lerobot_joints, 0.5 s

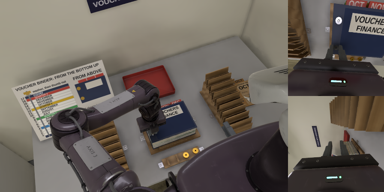R joints -36 33 -43 105 58 22 -69, 345 -200 137, 100 0 0, 0 -6 -100, 25. L joints 81 26 -107 92 -70 -9 -24, 447 92 113, 0 1 -100, 0 -100 -1, 17. Torso joints 830. Base. Camera 6 198 1034, 56 -12 -82, -33 -94 -9
{"right_j1.pos": -35.6, "right_j2.pos": 33.3, "right_j3.pos": -42.7, "right_j4.pos": 105.0, "right_j5.pos": 57.6, "right_j6.pos": 22.0, "right_j7.pos": -69.1, "right_grip.pos": 23, "left_j1.pos": 80.8, "left_j2.pos": 25.6, "left_j3.pos": -107.0, "left_j4.pos": 92.2, "left_j5.pos": -69.5, "left_j6.pos": -9.2, "left_j7.pos": -23.6, "left_grip.pos": 15, "t1.pos": 830.0, "forward.pos": 0.0, "left.pos": 0.0, "turn_left.pos": 0.0}

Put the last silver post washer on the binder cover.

{"right_j1.pos": -35.6, "right_j2.pos": 33.3, "right_j3.pos": -42.7, "right_j4.pos": 105.0, "right_j5.pos": 57.6, "right_j6.pos": 22.0, "right_j7.pos": -69.1, "right_grip.pos": 23, "left_j1.pos": 79.8, "left_j2.pos": 25.2, "left_j3.pos": -107.6, "left_j4.pos": 91.0, "left_j5.pos": -68.4, "left_j6.pos": -9.9, "left_j7.pos": -24.4, "left_grip.pos": 0, "t1.pos": 830.0, "forward.pos": 0.1, "left.pos": -0.1, "turn_left.pos": 0.0}
